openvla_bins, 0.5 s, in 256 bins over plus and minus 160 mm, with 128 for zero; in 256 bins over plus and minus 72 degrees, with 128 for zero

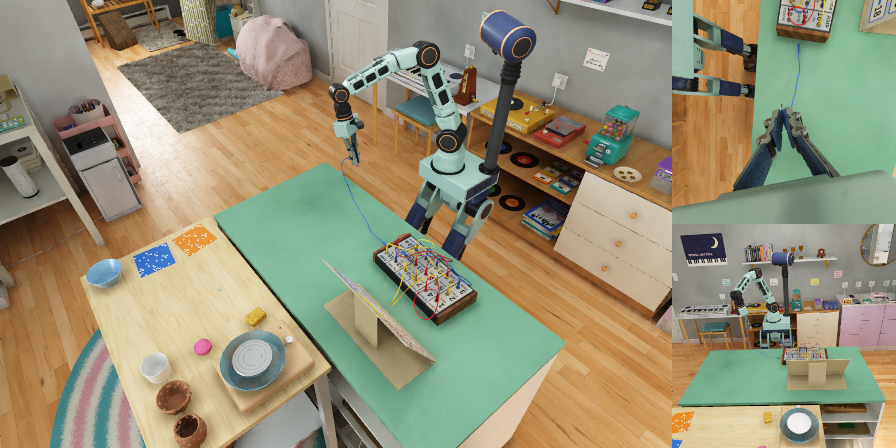R 79 -262 1763, 24 79 57, -54 60 -60, 8. Base. Camera 1342, -6 -73 -68

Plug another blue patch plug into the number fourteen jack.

94 52 138 140 122 143 0 128 128 128
